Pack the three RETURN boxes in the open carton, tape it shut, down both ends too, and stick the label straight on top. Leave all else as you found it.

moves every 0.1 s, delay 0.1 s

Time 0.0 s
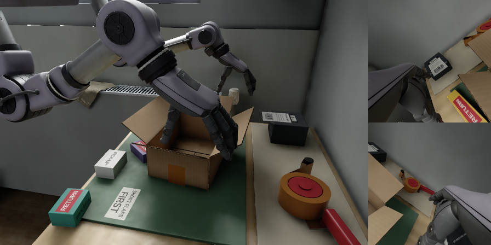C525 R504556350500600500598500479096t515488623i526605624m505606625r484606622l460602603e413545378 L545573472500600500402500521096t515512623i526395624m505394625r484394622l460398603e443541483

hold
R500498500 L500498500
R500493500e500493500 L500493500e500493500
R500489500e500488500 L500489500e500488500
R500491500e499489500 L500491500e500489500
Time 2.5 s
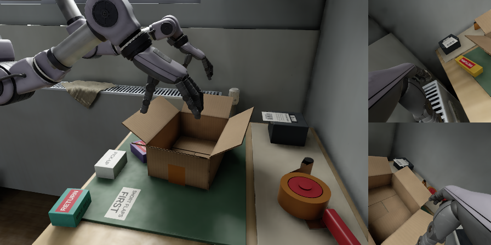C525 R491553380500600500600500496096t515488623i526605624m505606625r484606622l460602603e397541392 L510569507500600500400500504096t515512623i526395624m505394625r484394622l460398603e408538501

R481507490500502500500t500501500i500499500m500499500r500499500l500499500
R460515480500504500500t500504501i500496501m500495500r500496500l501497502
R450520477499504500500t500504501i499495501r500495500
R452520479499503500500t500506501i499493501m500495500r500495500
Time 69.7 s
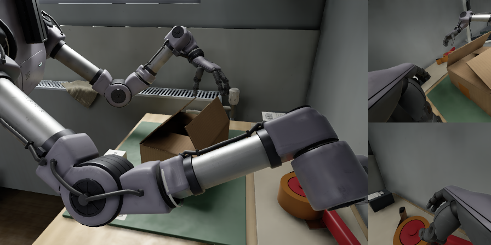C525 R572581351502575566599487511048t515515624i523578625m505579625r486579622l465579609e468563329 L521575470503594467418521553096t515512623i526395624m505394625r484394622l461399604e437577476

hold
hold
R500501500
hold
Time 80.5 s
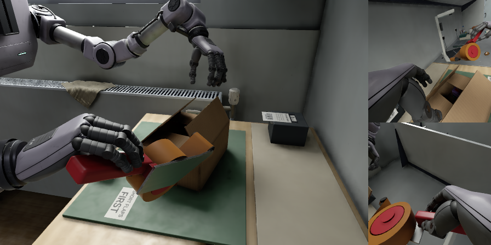C525 R476552329584554512552416514015t516530624i522560625m505560625r488560621l470558609e353571342 L511553434486594469436515576064t515493624i524414625m505413625r486413622l463412609e432543483

B495506492
hold
hold
hold
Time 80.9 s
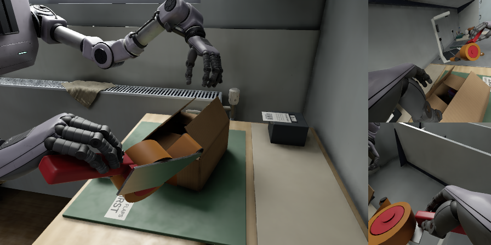C525 R472552329584553509552416513015t516530624i522560625m505560625r488560621l470558609e346571346 L509552432485594469438516577064t515493624i524414625m505413625r486413622l463412609e431543484

hold
hold
hold
hold
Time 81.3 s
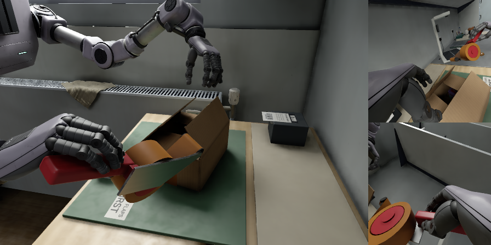C525 R472552329584554509552416513015t516530624i522560625m505560625r488560621l470558609e347571346 L509552432485594469438516577064t515493624i524414625m505413625r486413622l463412609e431543484

hold
hold
R498504502499497498500 L500510500t500497500i500503500m500503500r500503500l500502500
R497509505497495496500 L501519500500499500500t500493500i499507500m500507500r501506500l501506500
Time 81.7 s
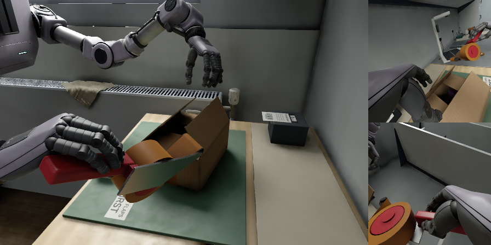C525 R472552329584553510552416514015t516530624i522560625m505560625r488560621l470558609e347571346 L509553432485594469438516577064t515493624i524414625m505413625r486413622l463412609e431543484

R495511505497494495500 L500524500t500490500i499510500m500509500r501509500l502508500
R495510505497493495500 L500523501500499500500t500489500i499511500m500511500r501510500l502507499
R496510505496493495500 L500523500t500497500i500502500m500501500r501506500l501506499
R496511506496493494500t506540481r500494497l500499500 L501523500t501488498i500505499m500503499r500505499l501506500
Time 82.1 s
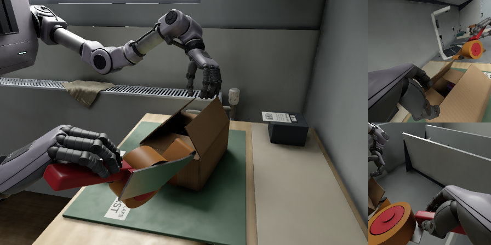C525 R470557332586548515545414523015t516530624i522560625m505560625r488560621l470558609e344570344 L509563432485594469437515576042t515482624i523425625m505424625r487424622l465422610e429548484

R495514507496493494500 L500525500t500501500i500502500m500502500l499497500
R494516508496492494500 L500529501t500498500m500504500
R494519509495490493500 L500530501t500497500i500502500m500500501l500499500
R494522509494489492500 L501529501t500493499i500504499m500501500l500499500
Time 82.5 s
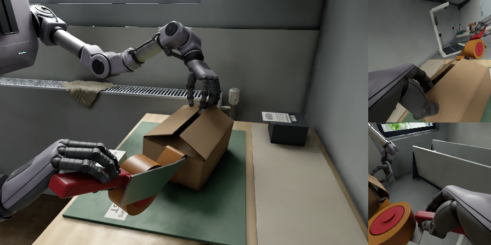C525 R467564335588542521534412534015t515530624i522560625m505560625r488560621l470558609e343570344 L508571432487594469438517576035t516477624i523427625m505427625r488435619l465422610e427553485

R495522509494490492500 L502528501t500494499i500505499r499491503
R495519508495491493500 L501523500t499505501i500499501m500500501l500502500
R497511504 L500524502i500497501r499489504
R499503501500498499500 L499523502r499487505
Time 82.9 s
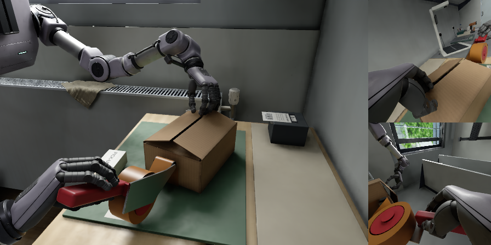C525 R465573339589535530519413546015t515530624i522560625m505560625r488560621l470558609e347571346 L509575432489594467438520576029t515474624i523430625m505431623r488437618l466425610e425555485

Lm500496503r499484505
Lm500495503r499483505
Lr498481506
R500499500 L500500500500500500500m500494504r498479506
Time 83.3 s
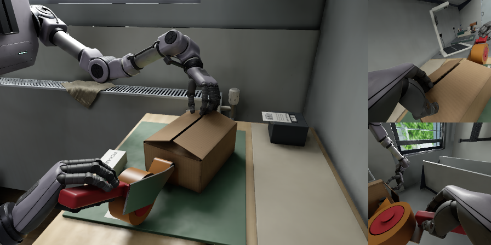C525 R465573339589535530519413546015t515530624i522560625m505560625r488560621l470558609e348571347 L509575432490594467438520575034t515478624i523428625m505430624r488437618l466426610e425557485

Lr498478506
Lr498482503
Lm500501500r499487501
Lm500503499l500502500
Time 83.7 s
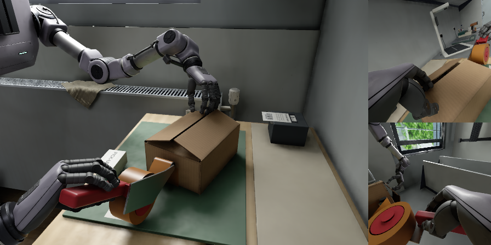C525 R465574339589535530519413546015t515530624i522560625m505560625r488560621l470558609e348572347 L510575432492594466438522575038t515479624i523428625m505423628r487426623l466425609e424558485

Lr499488500l501503500
R500499498t506539481i498479491m500487494r500495498l501498499 L497504498m500505498
R501499497500499499500 L493505499m500506498r499489500l501504500
R501499496500498499500 L487505500m500507498r499490500
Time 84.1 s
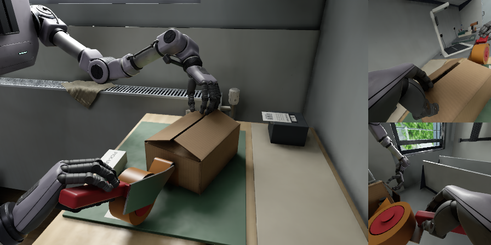C525 R466573339589535530519413546015t515530624i522560625m505560625r488560621l470557609e348571347 L509574432492594466437522575039t515479624i523428625m505422627r487424623l466423609e424557485

R501500496 L482506501m500509498r499492500l501507500
R500500496501499500500l501500500 L480507503m500510497r499493500
R500500497501498499500 L480507503m500512497r499494500l502508499
R500500497 L481507503m500513496r500495500l502509499
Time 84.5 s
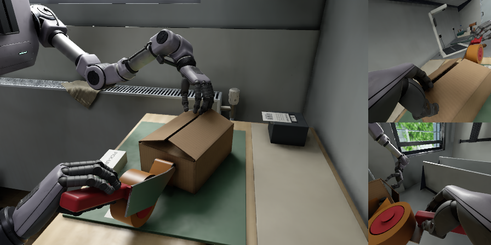C525 R466573337588535532517413547015t515530624i522560625m505560625r488560621l470557609e351570347 L504574433493594466438522575040t515479624i523428625m505421627r487423623l466423609e420563484

R500500497500499499500 L483507503m500515496
R500500498500499500500 L488507502m500515496r500495500l502508500
Lm500516496l502508500
Lm500517496
